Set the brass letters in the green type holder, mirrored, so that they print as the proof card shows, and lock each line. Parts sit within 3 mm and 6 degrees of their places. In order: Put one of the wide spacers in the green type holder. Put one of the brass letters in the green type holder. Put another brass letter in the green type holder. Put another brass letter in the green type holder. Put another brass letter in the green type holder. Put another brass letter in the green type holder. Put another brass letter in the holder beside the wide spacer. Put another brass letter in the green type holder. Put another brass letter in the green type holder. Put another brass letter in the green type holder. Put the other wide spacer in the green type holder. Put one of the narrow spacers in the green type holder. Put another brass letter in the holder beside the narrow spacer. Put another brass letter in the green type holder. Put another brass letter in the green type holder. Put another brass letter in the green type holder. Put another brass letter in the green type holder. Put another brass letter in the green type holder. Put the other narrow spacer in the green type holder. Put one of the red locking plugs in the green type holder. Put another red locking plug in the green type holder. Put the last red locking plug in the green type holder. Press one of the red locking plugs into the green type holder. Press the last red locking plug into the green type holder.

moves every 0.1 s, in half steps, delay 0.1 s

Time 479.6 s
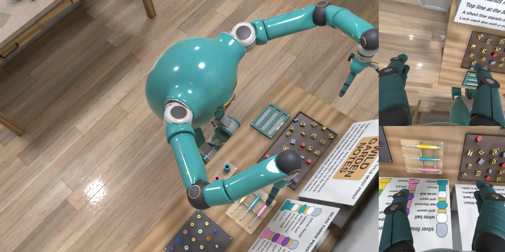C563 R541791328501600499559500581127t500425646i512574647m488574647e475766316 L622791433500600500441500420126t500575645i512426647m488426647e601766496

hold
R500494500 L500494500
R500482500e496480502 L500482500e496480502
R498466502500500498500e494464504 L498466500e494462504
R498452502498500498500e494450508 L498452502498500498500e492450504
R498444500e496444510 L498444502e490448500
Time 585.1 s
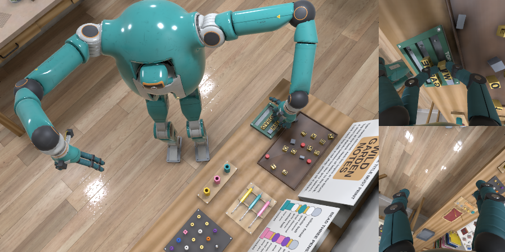C563 R372758342500600499600500500127t500425646i512574647m488574647e332726400 L556832412484598514539519410057t500516646i512397628m488488647e569728462

L498504496
L498506498498500498500
L496502500496500494500
L496500500494500492500
L496500500492500492500
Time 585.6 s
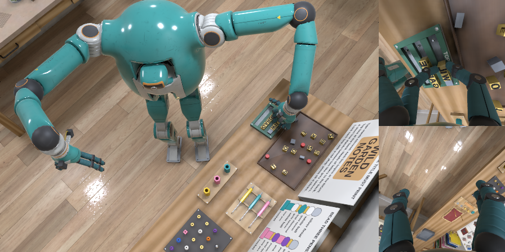C563 R372758342500600499600500500127t500425646i512574647m488574647e332726399 L556833411487598512540516410057t500516646i512397628m488487648e568728462

L496500500494500494500
L498500500
hold
hold
Lt500506500m500496500
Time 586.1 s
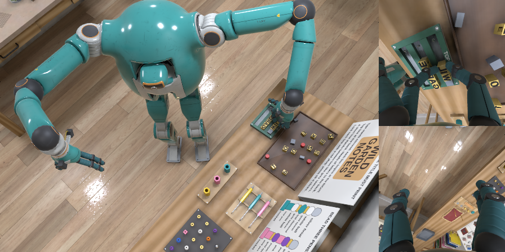C563 R372758342500600499600500500127t500425646i512574647m488574647e332726400 L556833411490599509540512409057t500516646i512397628m488487648e568726462

Lt500505499
hold
Lt500503500m500496500
Lt500501500
Lm500498499
Lm500498499
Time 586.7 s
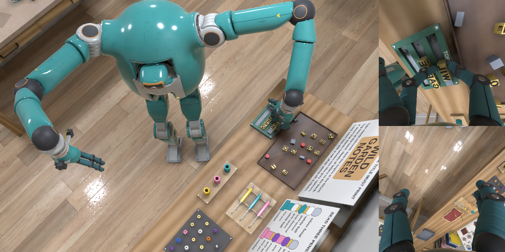C563 R372758342500600499600500500127t500425646i512574647m488574647e332726400 L555833411490599508540512409065t500521645i512397628m488482647e568726462

hold
Lt500499501
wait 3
L500494500
L500486500
L500480498
L502480494
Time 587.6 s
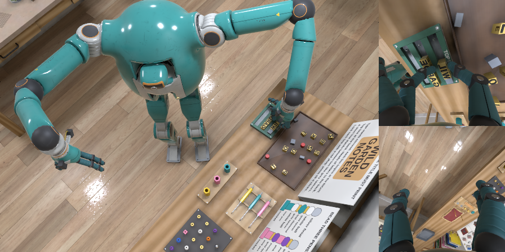C563 R372758342500600499600500500127t500425646i512574647m488574647e332726400 L555831411490599508540512409065t500520646i512397628m488481646e568724463

L510484476498502500500
L519490452498506498500
L533494419498512496500
L542496397496516494500
L542504395494516492500
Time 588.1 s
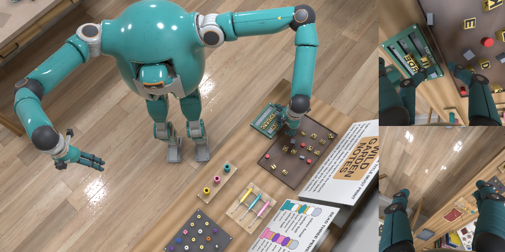C563 R372758342500600499600500500127t500425646i512574647m488574647e332726400 L562828395493600507533509406065t500520646i512397628m488481646e570736457

L536510405496514492500
L527512432496510494500
L517510456496506496500
L510508480
hold
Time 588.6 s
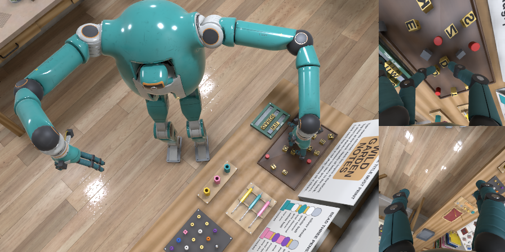C563 R372758342500600499600500500127t500425646i512574647m488574647e332726400 L569830378497600504526505404065t500520646i512397628m488481646e568749447

hold
L500502500
hold
hold
hold
L502510502
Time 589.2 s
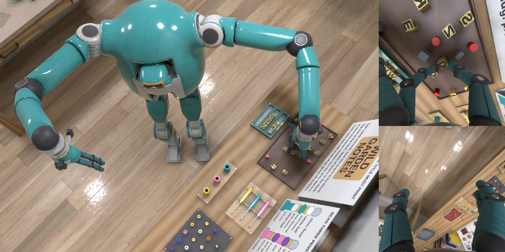C563 R372758342500600499600500500127t500425646i512574647m488574647e332726400 L569830378497600504526505404065t500520646i512396628m488481646e568749447

L504520502
L502522500
L500516500
L500508500
hold
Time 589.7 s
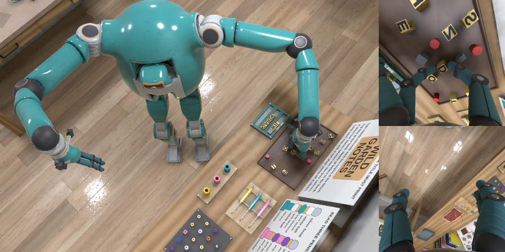C563 R372758342500600499600500500127t500425646i512574647m488574647e332726399 L569835378497600504526505404065t500520646i512396628m488481646e568752447

hold
L500500500t500497500m500503501
hold
Lm500504500
Lm500505500
Lm500505499
Lm500505499
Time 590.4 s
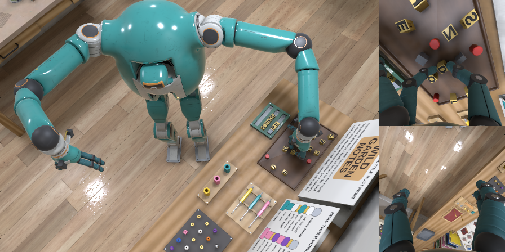C563 R372758342500600499600500500127t500425646i512574647m488574647e332726400 L569835378497600504526505404060t500518646i512397628m488484647e568752447

Lt500499499m500506499
Lt500498498
Lt500497498m500506499
Lt500496498m500507498
Lt500495498m500507497
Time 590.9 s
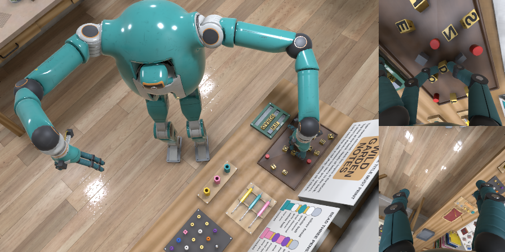C563 R372758342500600499600500500127t500425646i512574647m488574647e332726400 L569835378497600504526505404059t500518645i512397628m488488647e568752447

Lt500494498
L500498500
L500488500
L500476500
L500468502
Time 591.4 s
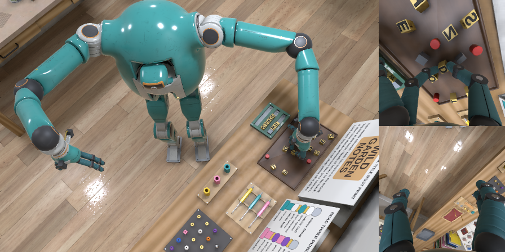C563 R372758342500600499600500500127t500425646i512574647m488574647e332726399 L569834378497600504526505404058t500517645i512396628m488488647e568751447

L498466504500504500500
L496476510500522500500
L492488516500544500500
L488494528500574500500
L485492538498598500500
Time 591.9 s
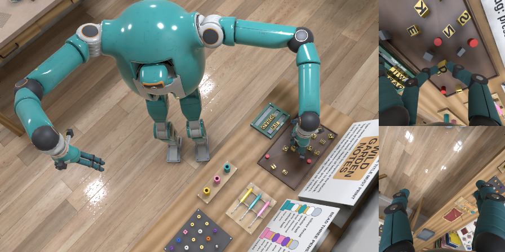C563 R372758342500600499600500500127t500425646i512574647m488574647e332726399 L568827381499600504502504400058t500517645i512396628m488488647e569744451

L483492542498606500500
L483492542498608500500
L485494542498610500500
L485496542498612502500
L485496542498610502500
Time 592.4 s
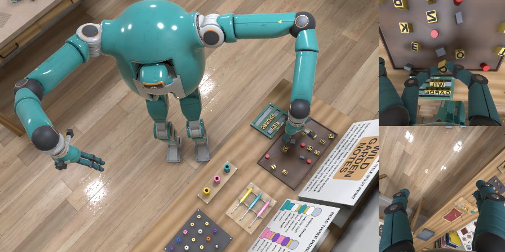C563 R372758342500600499600500500127t500425646i512574647m488574647e332726400 L564825393503600501416503446058t500517645i512396628m488488647e569732459

L485498542498610502500
L485500542498610504500
L485502542498610504500
L487504542500610504500
L487504540500608504500
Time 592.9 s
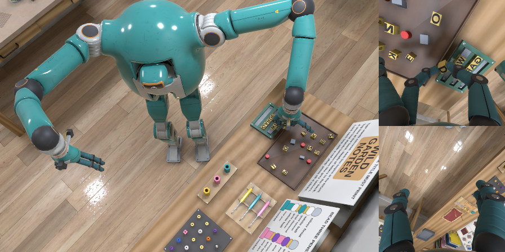C563 R372758342500600499600500500127t500425646i512574647m488574647e332726400 L559825404500600497411501546058t500517645i512396628m488488647e566719464

L487504536500600504500
L487506534500590502500
L490504524500566502500
L494504514502542502500
L496514504502522502500
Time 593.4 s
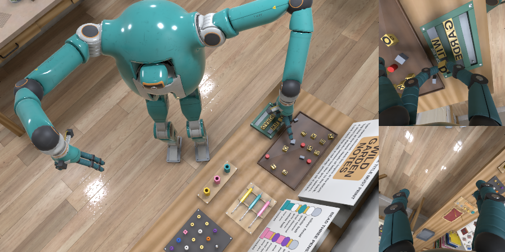C563 R372758342500600499600500500127t500425646i512574647m488574647e332726400 L556827413496600499470500595058t500517645i512396628m488488647e564715465

L498524500
L500518500
L500508500
hold
hold
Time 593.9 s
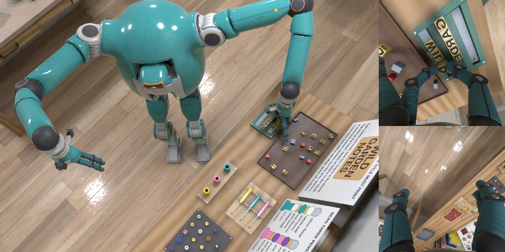C563 R372758342500600499600500500127t500425646i512574647m488574647e332726400 L556831413495600500476499597058t500517645i512396628m488488647e566718464

hold
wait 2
L498502498500500498500
L496506496502502496500
L494508496
L498506498
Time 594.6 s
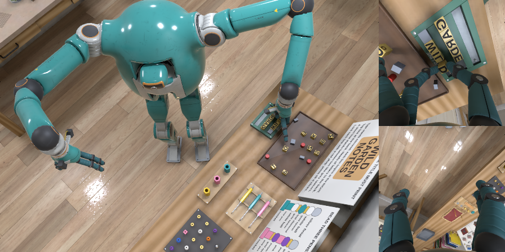C563 R372758342500600499600500500127t500425646i512574647m488574647e332726400 L555832413497600501476498597058t500517645i512397628m488488647e566721464

L500504500
L502504498
hold
L498504496
L496504498
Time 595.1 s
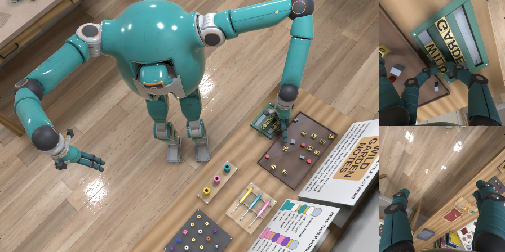C563 R372758342500600499600500500127t500425646i512574647m488574647e332726400 L555833412497600501476498597058t500517645i512397628m488488647e567722464

L496506498498500496500
L496506500496500496500
hold
hold
hold
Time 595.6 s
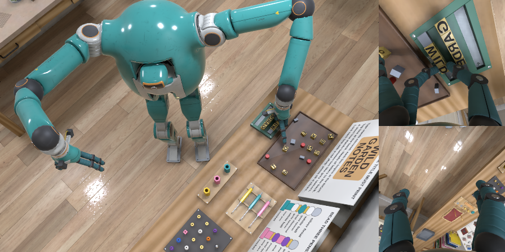C563 R372758342500600499600500500127t500425646i512574647m488574647e332726400 L555834412499600499476500597058t500517645i512396628m488488647e567723464

Lt500506501m500497499
Lt500509501
Lt500509501m500496499
Lm500495500
Lt500503501m500495501
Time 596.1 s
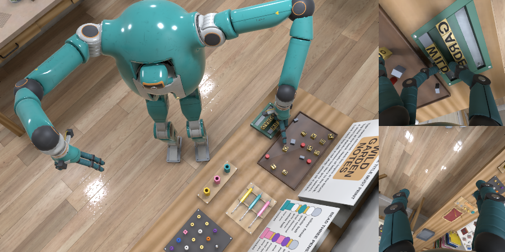C563 R372758342500600499600500500127t500425646i512574647m488574647e332726400 L555834411499600499476501597065t500523645i512396628m488485646e567722464

Lt500499501m500497501
Lt500496501
Lt500494500
Lt500494499
Lt500495498
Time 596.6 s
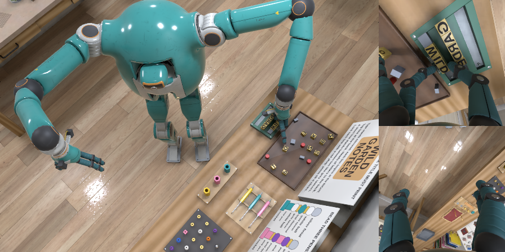C563 R372758342500600499600500500127t500425646i512574647m488574647e332726399 L555834412499600499476500597063t500519646i512396628m488481647e567723464

Lt500497498
Lt500501498
Lt500504499
Lt500507500
L500496498t500505501
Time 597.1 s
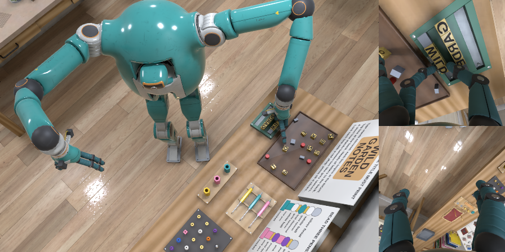C563 R372758342500600499600500500127t500425646i512574647m488574647e332726400 L555834412499600499476500597063t500519644i512396628m488481647e567722464

L500488500t500502502
L500482500t500498502
L500478498
L504482494500490500500t500499500
L506490492500470500500
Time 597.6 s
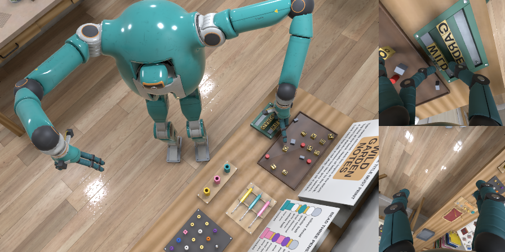C563 R372758342500600499600500500127t500425646i512574647m488574647e332726400 L555830412499600499476500597065t500521646i512396628m488481647e566720464

L508496488500440498500
L512498480500412498500
L516498478500394498500
L516496478500390498500
L516496476500388498500
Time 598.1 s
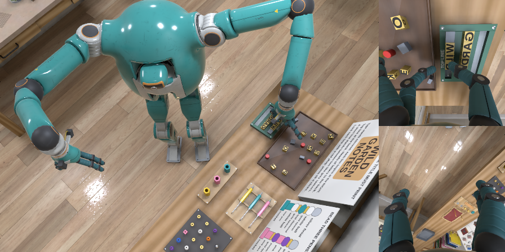C563 R372758342500600499600500500127t500425646i512574647m488574647e332726399 L558829407501600499417501555065t500521645i512396628m488481647e567722463

L514498476500388496500
L514498476500388496500
L516500476500388498500
L516502476500388498500
L516502476502388498500e506524486
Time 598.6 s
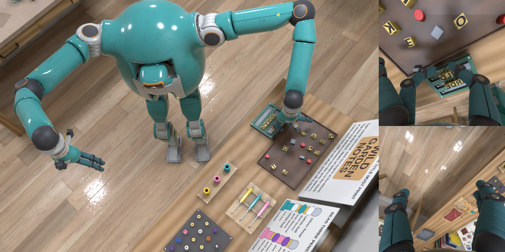C563 R372758342500600499600500500127t500425646i512574647m488574647e332726400 L562828400502600501411503454065t500521645i512396628m488481647e569729461

L516502478502390500500
L516502476500390500500
L518502476500388498500
L516506478502388500500
L514506480502394500500
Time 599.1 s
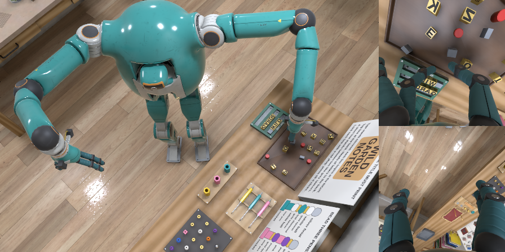C563 R372758342500600499600500500127t500425646i512574647m488574647e331727399 L566829394499600504496504400065t500521645i512396628m488481647e570736457

L514504480500402500500
L512504484500422500500
L508502490500446500500
L504502494500470500500
L502504498500488500500
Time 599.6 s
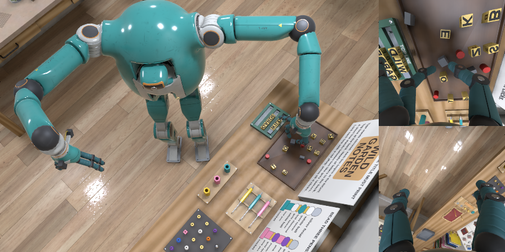C563 R372758342500600499600500500127t500425646i512574647m488574647e331727399 L569830390496600503563505423065t500521645i512396628m488481647e570740456

L500504500
hold
hold
hold
L500512502
L500524504500502500500
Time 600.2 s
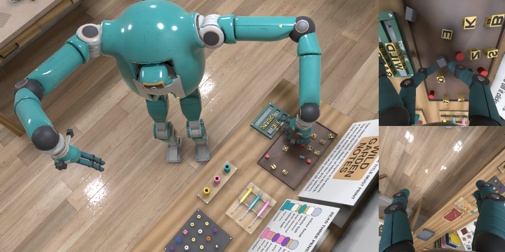C563 R372758342500600499600500500127t500425646i512574647m488574647e331727399 L569830389496600503565505424065t500521645i512396628m488481647e570740455

L500526504
L500518500
L500510500
hold
hold
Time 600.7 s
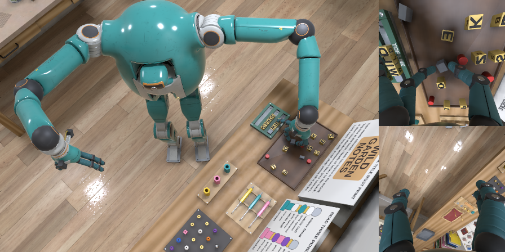C563 R372758342500600499600500500127t500425646i512574647m488574647e331727399 L569835390495600503565505424065t500521645i512396628m488481647e570743455

hold
Lt500495500m500504500
hold
Lm500504500
Lm500505500
Lt500499500m500505500
Lt500497500
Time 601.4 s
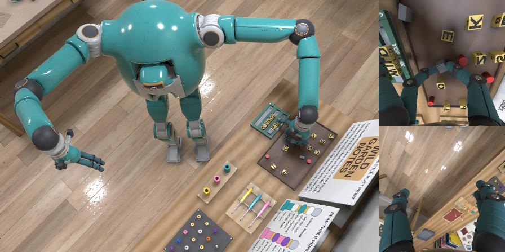C563 R372758342500600499600500500127t500425646i512574647m488574647e331727399 L569835390495600503565505424059t500517646i512396628m488486648e570743455

Lt500496499m500506499
Lt500494498m500507498
Lm500508497
Lt500494497
Lt500494497
hold
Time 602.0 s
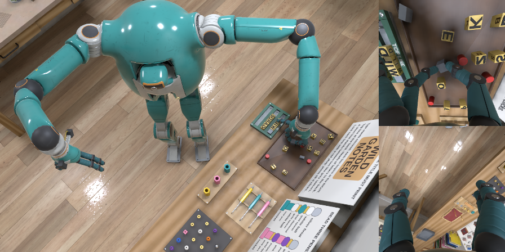C563 R372758342500600499600500500127t500425646i512574647m488574647e331727399 L569835390495600503565505424057t500515645i512396628m488486648e570743455

L500498500
L500488500
L500476500
L500468502
L498466508500502500500
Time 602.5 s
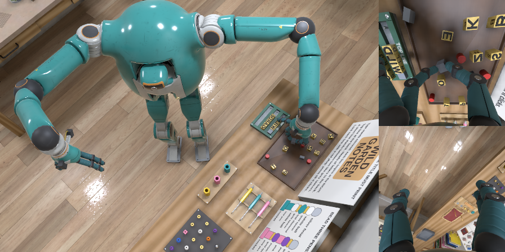C563 R372758342500600499600500500127t500425646i512574647m488574647e331727399 L569831390496600503565505424057t500515645i512396628m488486648e570740456

L491472532498514498500
L481482564498528494500
L474490600498542492500
L468496619496548492500e467392541
L472502598496540494500
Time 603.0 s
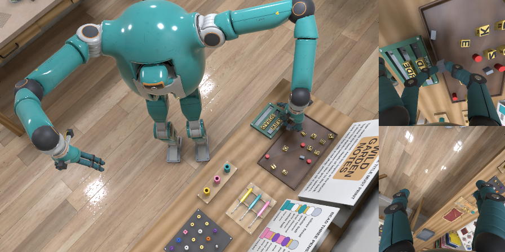C563 R372758342500600499600500500127t500425646i512574647m488574647e332727399 L564827410503600501540500408057t500515645i512396628m488486648e565717465

L481506562498528496500
L490520530
L496524506500504500500
L498520500
hold
